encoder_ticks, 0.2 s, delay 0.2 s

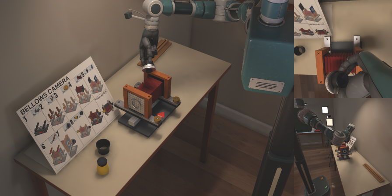R joints 39 53 -37 100 83 -91 92, 481 -172 291, -33 78 -54, 39 -40 -83, 32, tips 15 22 124, 23 70 125, 5 70 125, -10 43 56, -22 42 51. Torso joints 881. Base. Camera 161 1123 1293, 18 -72 -67, -97 -24 0
2492,2650,1622,3186,2990,1011,3093,32,15,22,124,23,70,125,5,70,125,-10,43,56,-22,42,51,881,0,0,2048

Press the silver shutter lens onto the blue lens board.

2228,2811,1783,3106,3255,1171,3114,18,16,47,117,22,56,121,6,58,120,-11,43,56,-22,42,51,881,0,0,2048
